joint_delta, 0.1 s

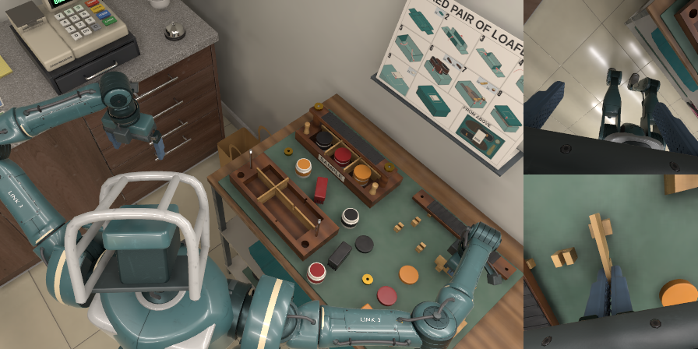R joints 98 80 -111 61 -83 79 -75, 394 -650 54, -1 -1 -100, -82 57 0, 4. L joints 149 48 -117 109 131 -98 54, 356 216 344, 0 0 -100, 0 -100 0, 110. Torso joints 388. Base. Camera -206 -276 1254, 53 16 -83, 28 -96 0

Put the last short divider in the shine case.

R519506511507486526504496 L500501500501500500500500 B500500500
